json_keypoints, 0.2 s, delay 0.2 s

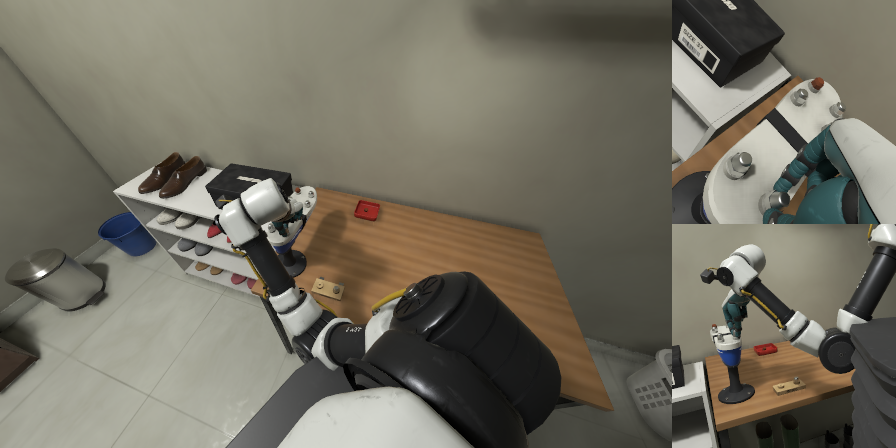R 459 -286 211, 1 0 -100, 65 -76 0, 5, tips 14 33 124, 16 60 125, 7 45 63, -10 43 56, -22 42 51. Base. Head -47 45. Camera 55 -62 687, 47 -51 -72, -73 -68 1
{"arm": {"points": [457.6, -286.9, 330.5, 450.7, -277.1, 210.5, 466.6, -295.9, 210.5], "thumb": [14.5, 32.5, 124.0], "index": [15.7, 59.7, 124.9], "middle": [6.9, 44.7, 62.9], "ring": [-10.0, 42.9, 56.0], "little": [-21.9, 41.5, 51.1]}, "base": [0.0, 0.0, 0.000], "head": [-0.819, 0.787]}

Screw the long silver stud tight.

{"arm": {"points": [459.3, -286.1, 330.1, 446.0, -277.5, 210.1, 472.7, -295.4, 210.2], "thumb": [14.6, 27.9, 124.0], "index": [15.6, 65.0, 125.0], "middle": [6.8, 44.0, 63.4], "ring": [-9.9, 41.5, 55.9], "little": [-21.3, 40.7, 51.6]}, "head": [-0.817, 0.787]}
